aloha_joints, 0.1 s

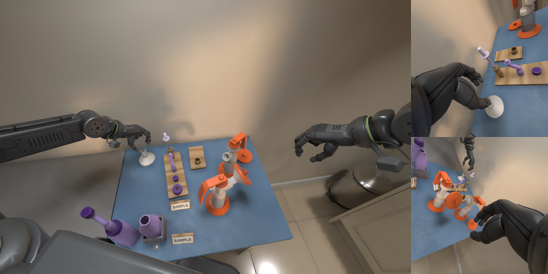R joints 116 70 -115 124 108 -48 -15, 430 -183 302, -1 3 -100, 46 89 2, 21, tips 13 23 105, 20 56 105, 5 56 105, -8 33 55, -18 33 50. L joints 74 85 -97 109 87 -33 -2, 455 360 149, -4 -6 -100, -90 43 1, 38, tips 13 -14 105, 20 -65 105, 6 -65 105, -8 -34 55, -18 -33 50. Torso joints 850. Base. Camera 128 19 657, 64 16 -76, 24 -97 0
[1.292, 1.491, -1.684, 1.908, 1.510, -0.572, -0.037, 0.47, 0.013, -0.014, 0.105, 0.020, -0.065, 0.105, 0.006, -0.065, 0.105, -0.008, -0.034, 0.055, -0.018, -0.033, 0.050, 2.030, 1.221, -2.004, 2.158, 1.878, -0.840, -0.266, 0.25, 0.013, 0.023, 0.105, 0.020, 0.056, 0.105, 0.005, 0.056, 0.105, -0.008, 0.033, 0.055, -0.018, 0.033, 0.050, 0.850, 0.000, 0.000, 0.000]

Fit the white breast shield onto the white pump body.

[1.268, 1.435, -1.742, 1.799, 1.397, -0.482, 0.046, 0.48, 0.013, -0.014, 0.105, 0.020, -0.065, 0.105, 0.006, -0.065, 0.105, -0.009, -0.034, 0.055, -0.018, -0.033, 0.049, 2.029, 1.221, -2.005, 2.159, 1.877, -0.839, -0.267, 0.25, 0.013, 0.023, 0.105, 0.020, 0.056, 0.105, 0.005, 0.056, 0.105, -0.008, 0.033, 0.055, -0.018, 0.033, 0.049, 0.851, 0.000, 0.000, 0.000]
